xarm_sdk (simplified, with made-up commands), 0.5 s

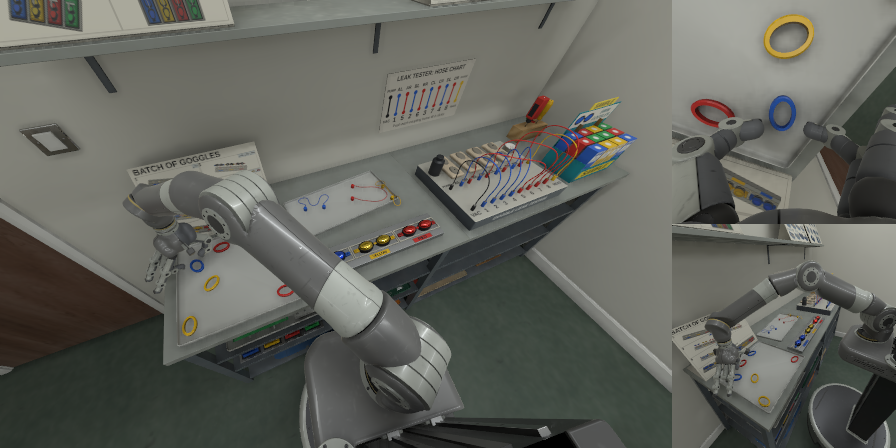R 540 523 859, -4 5 -100, -59 81 6, 49, tips 0 -37 159, 30 125 157, 0 35 161, -30 124 157. Base. Camera 14 139 1593, 61 -15 -78, -24 -97 0
arm.set_servo_cartesian([540.4, 523.2, 859.3, 176.3, -0.2, -143.9])
arm.set_gripper_position(271)
arm.move_thumb(0.0, -37.0, 158.9)
arm.move_index(30.3, 124.6, 157.1)
arm.move_middle(0.0, 34.9, 161.2)
arm.move_ring(-30.3, 124.3, 156.7)
base.move(0.0, 0.0, 0.0)

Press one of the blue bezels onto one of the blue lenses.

arm.set_servo_cartesian([540.2, 522.0, 834.6, 176.3, -0.2, -143.9])
arm.set_gripper_position(244)
arm.move_thumb(0.0, -34.0, 157.7)
arm.move_index(30.3, 125.6, 156.0)
arm.move_middle(0.0, 32.9, 160.2)
arm.move_ring(-30.3, 124.3, 157.0)
